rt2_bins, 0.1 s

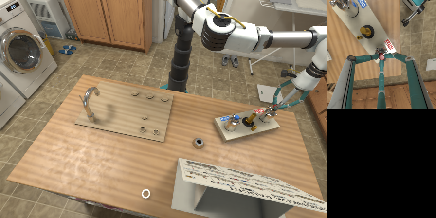R 684 8 132, -2 -1 -100, -13 99 -1, 12, tips 0 -14 199, 14 7 199, -6 4 199. Base. Camera 756 -696 698, -47 35 -81, 55 84 5

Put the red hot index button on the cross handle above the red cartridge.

0 128 128 128 128 128 128 255 128 128 128 128 128 128 128 128 128 128 128 128
